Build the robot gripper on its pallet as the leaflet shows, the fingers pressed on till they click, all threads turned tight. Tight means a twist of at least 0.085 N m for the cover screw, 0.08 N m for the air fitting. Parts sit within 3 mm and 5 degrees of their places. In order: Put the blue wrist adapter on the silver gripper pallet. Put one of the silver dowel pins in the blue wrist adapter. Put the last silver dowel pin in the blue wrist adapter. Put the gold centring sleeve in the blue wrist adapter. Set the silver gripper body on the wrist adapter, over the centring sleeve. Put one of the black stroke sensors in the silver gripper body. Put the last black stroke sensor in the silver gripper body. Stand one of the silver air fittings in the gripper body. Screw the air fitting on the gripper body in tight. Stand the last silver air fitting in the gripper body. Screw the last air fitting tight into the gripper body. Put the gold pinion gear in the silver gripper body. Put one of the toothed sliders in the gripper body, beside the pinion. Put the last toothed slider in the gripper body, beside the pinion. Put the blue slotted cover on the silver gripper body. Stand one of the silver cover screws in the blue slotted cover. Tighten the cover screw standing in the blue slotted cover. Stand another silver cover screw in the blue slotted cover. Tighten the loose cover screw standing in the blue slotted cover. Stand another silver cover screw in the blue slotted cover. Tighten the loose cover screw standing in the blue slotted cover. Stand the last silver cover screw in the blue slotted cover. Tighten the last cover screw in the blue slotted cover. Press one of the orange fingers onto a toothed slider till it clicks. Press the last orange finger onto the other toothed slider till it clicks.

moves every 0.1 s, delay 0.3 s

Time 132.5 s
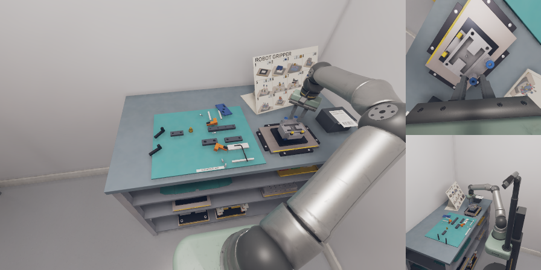C549 R608642398500600500419500559028e595565311 E491549

R500500500500500500492
hold
R500500500500500499493
hold
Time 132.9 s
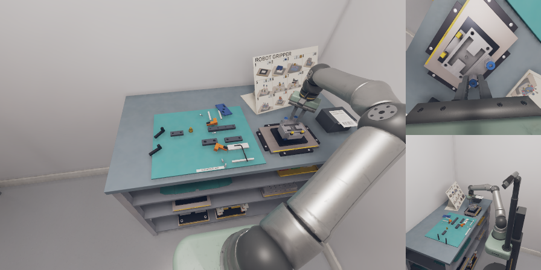C549 R608643398500600500419500559016e596565311 E491549

R500500500500503500500
R500500500500518500500
R500501500500535500500
R500501500500547500500
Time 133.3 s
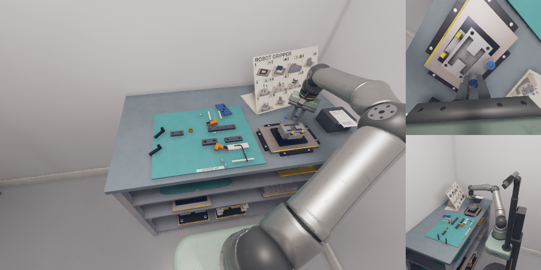C549 R608643398500600500420500560016e595565311 E491549

R500501500500553500500e491492504
R500501500500555500500
R500501500500556500500
R500501500500556500500
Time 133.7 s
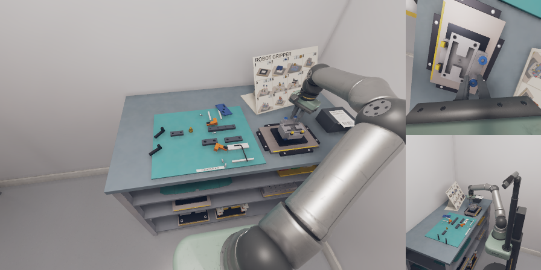C549 R608643398500600500464500593016e591561312 E491549

R500501500500556500500
R500501500500555500500
R500501500500555500500e490495504
R500501500500556500500
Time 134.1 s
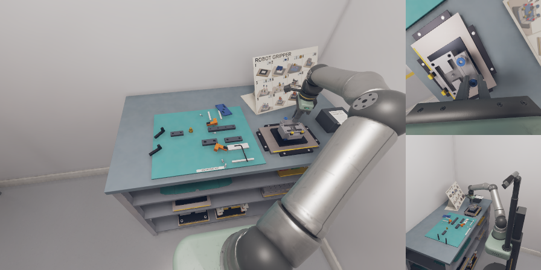C549 R608644398500600500547500588016e586558315 E491549

R500501500501556500500
R500502500501556500500
R500502500500556500500
R500502500500556500500
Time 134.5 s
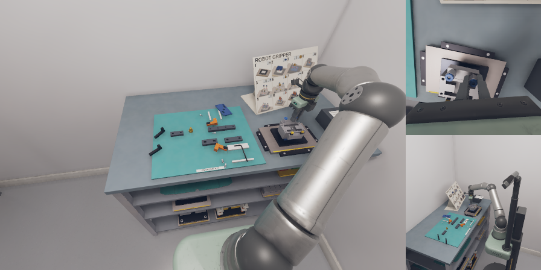C549 R608644398500600500597500523016e580555317 E491549

R500502500500555500500e490498505
R500502500500555500500
R500502500500556500500
R500502500500556500500
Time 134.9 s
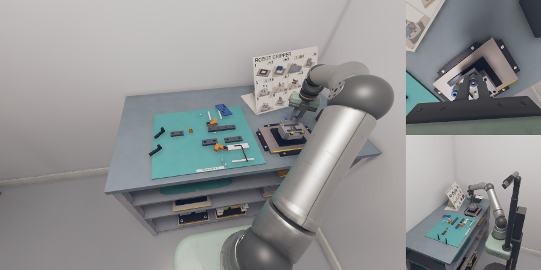C549 R608644398500600500581500441016e575554320 E491549

R500502500500556500500
R500502500500556500500
R500502500500555500500e490500505
R500502500500555500500
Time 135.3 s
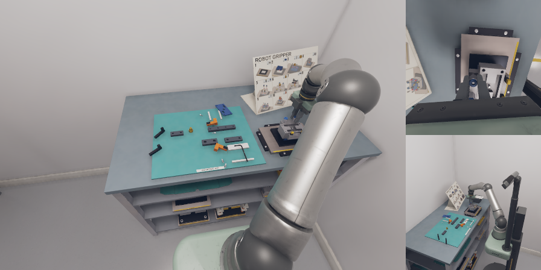C549 R608643398500600500509500400016e569553323 E491549

R500502499500556500500
R500502499500556500500
R500502499500555500500
R500502499500550500500
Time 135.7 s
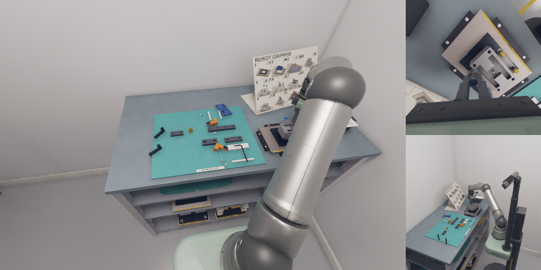C549 R608643398500600500431500428016e564553326 E491549

R500502499500542500500
R500502499500525500500
hold
R500502499500501500500
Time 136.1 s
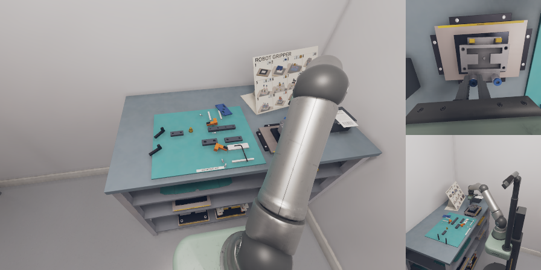C549 R608643398500600500400500498016e559554329 E491549

hold
R500502499500500500510
hold
R500502500500499500500
